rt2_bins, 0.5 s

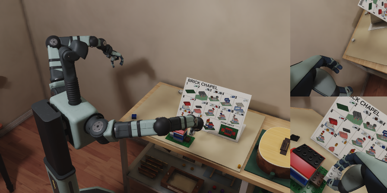R 598 -340 99, -9 29 -95, 96 28 0, 26, tips 13 19 104, 19 58 105, 4 57 105, -8 35 49. L 513 271 332, 0 0 -100, -100 8 0, 45, tips 13 -10 104, 20 -68 105, 5 -68 105, -8 -34 56. Base. Camera -476 -1221 1335, 52 63 -58, 76 -64 -2

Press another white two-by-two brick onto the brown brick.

0 126 137 109 128 128 134 220 128 128 128 128 128 128 128 128 128 128 129 127 128 128 128 128 128 128 113 128 128 128 128 128 128 128 128 128 128 128 128 128 128 128
